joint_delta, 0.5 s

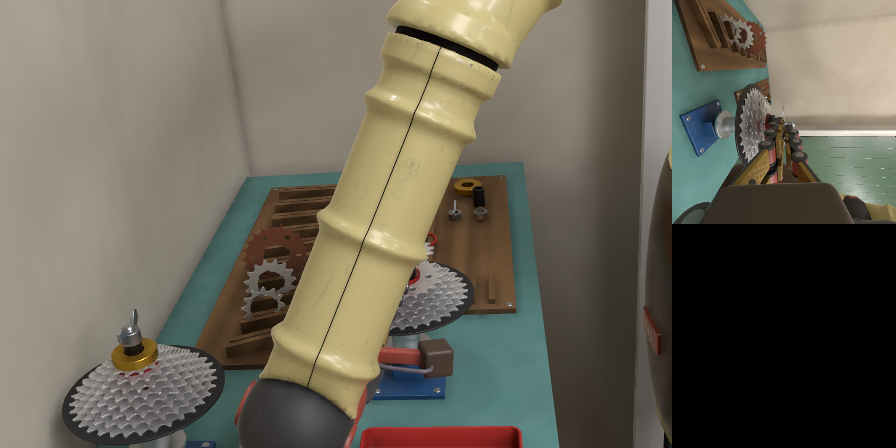R joints -34 37 57 53 -45 109 67, 481 84 150, -23 -97 -10, -2 -9 100, 1. Torso joints 255. Base. Camera 445 867 577, 9 -90 -43, -99 -4 -12

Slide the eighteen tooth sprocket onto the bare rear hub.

R500507515480501495500499
